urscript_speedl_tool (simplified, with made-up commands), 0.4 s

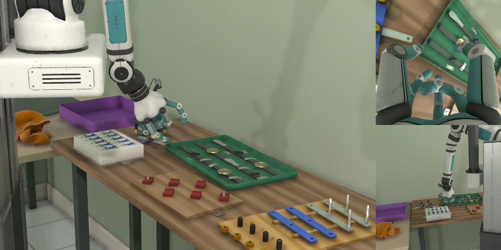R -53 562 1776, 51 83 22, 24 11 -96, 52, tips 0 -60 147, 56 -18 146, -12 -17 93, -13 18 147, -21 -7 146. Camera 634, 0 29 96, 100 -1 0

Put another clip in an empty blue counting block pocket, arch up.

speedl(in_tool([0.138, 0.158, 0.114, -0.07, -0.03, 0.29]), a=5)
rq_move(171)
set_thumb([0.000, 0.000, 0.000])
set_index([0.000, 0.000, 0.000])
set_middle([0.000, 0.000, 0.000])
set_ring([0.000, 0.000, 0.000])
set_little([0.000, 0.000, 0.000])
